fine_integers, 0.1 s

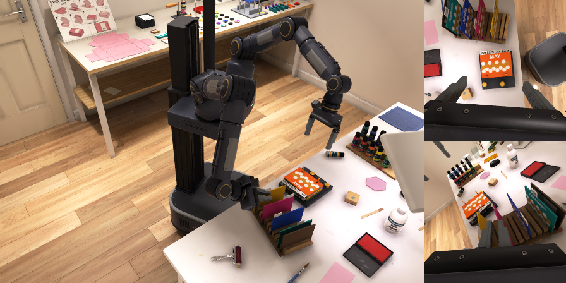R 442 -462 910, 57 63 -52, 54 -77 -33, 10. L 536 -174 997, -7 -33 -94, -80 59 -14, 110. Base. Camera 623 -1262 1826, -35 69 -64, 89 45 0
44152,-46202,91017,-22839,-5014,-10643,990,53593,-17392,99726,12791,-26015,3964,11000,0,0,0

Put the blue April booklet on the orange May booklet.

45107,-49793,90318,-23595,-8029,-10346,995,53580,-17405,99724,12789,-26017,3977,11000,6,1,1
